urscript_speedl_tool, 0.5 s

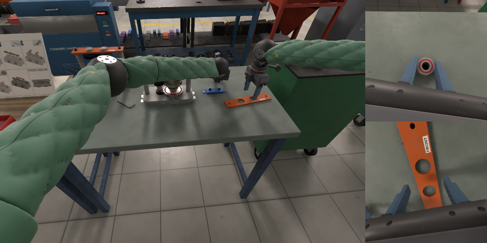R 331 526 702, -1 100 0, 27 0 -96, 69. L 202 558 883, 17 71 69, 97 0 -25, 34. Base. Head -6 45. Camera 578, 0 72 69, 100 0 0

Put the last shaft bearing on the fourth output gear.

speedl(in_tool([0.000, 0.000, 0.001, 0.00, 0.00, 0.00]), a=5) # right
rq_move(96) # right
speedl(in_tool([0.022, -0.005, -0.025, 0.00, -0.01, 0.00]), a=5) # left
rq_move(198) # left
set_base([0.000, 0.000, 0.000])
set_head([0.00, 0.00])
